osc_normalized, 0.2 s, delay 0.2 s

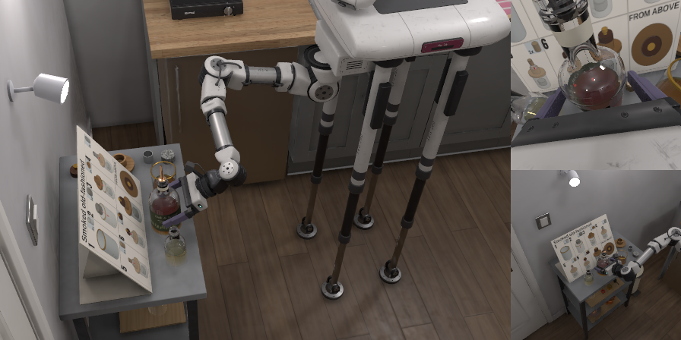R 821 325 90, 88 -5 -47, -5 -100 0, 110. Base. Camera 941 1514 1488, -21 -66 -72, -96 27 4

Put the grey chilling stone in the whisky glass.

[-0.086, 0.000, 0.078, -0.006, 0.015, 0.007, -1.00, 0.000, 0.000, 0.000]
